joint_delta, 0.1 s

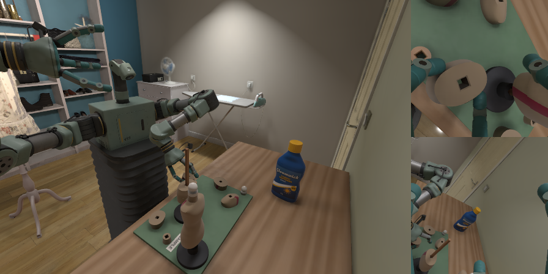R joints 98 54 -28 89 -73 91 -141, 410 -232 615, 22 97 -7, 96 -20 20, 142, tips 0 -82 147, 71 41 147, -71 41 147. L joints 110 8 -113 128 -147 109 90, 455 43 120, 58 18 -80, 81 2 59, 76, tips 0 65 147, 47 -26 146, -17 -9 151. Torso joints 452. Base. Camera 990 -461 647, -60 69 -40, 75 66 3

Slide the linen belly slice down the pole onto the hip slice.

R500500500499500501499500t500500500 L539552527565512447428485t500500500i494502500m507499498 B500500500
